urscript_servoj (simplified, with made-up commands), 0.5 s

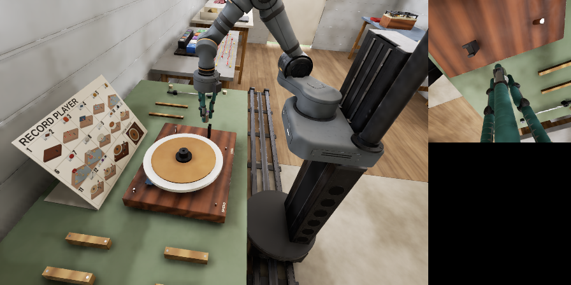R joints 59 -70 31 114 -11 42 -111, 473 -68 105, -1 0 -100, 93 36 -1, 30. Torso joints 743. Base. Camera 370 729 651, 5 -75 -66, -99 -12 6
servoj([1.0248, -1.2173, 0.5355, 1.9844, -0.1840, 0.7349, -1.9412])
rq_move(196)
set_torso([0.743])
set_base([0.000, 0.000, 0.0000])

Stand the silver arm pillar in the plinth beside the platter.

servoj([0.7648, -1.0383, 0.6737, 1.5803, -0.2744, 1.0406, -1.9483])
rq_move(255)
